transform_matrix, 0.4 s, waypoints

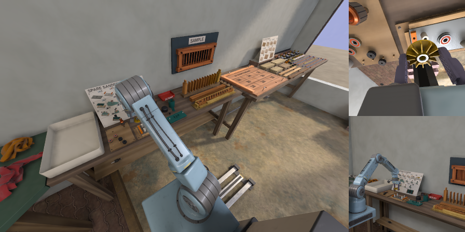R 639 83 98, 0 0 -100, 1 -100 0, 53. Base. Camera 9 141 686, 61 -38 -70, -53 -85 0
matrix: 1.000 0.009 0.003 0.639 0.009 -1.000 0.002 0.083 0.003 -0.002 -1.000 0.098; gripper: 0.053
base: 0.000 0.000 0.000

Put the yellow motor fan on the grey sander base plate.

matrix: 1.000 0.008 0.002 0.614 0.008 -1.000 0.000 0.014 0.002 0.000 -1.000 0.061; gripper: 0.043
